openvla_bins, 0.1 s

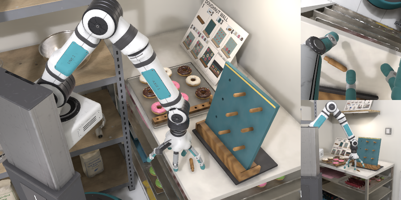R 105 224 1389, 3 74 67, 19 -66 73, 79, tips 0 -45 154, 104 -34 135, 39 53 152, -18 26 148, -99 -32 138. Base. Camera 1146, -3 -75 -66

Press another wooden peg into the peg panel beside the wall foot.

129 127 127 125 125 129 90 128 132 126 128 128 128 125 124 128 128 128 128 127 128 127 128 128 128
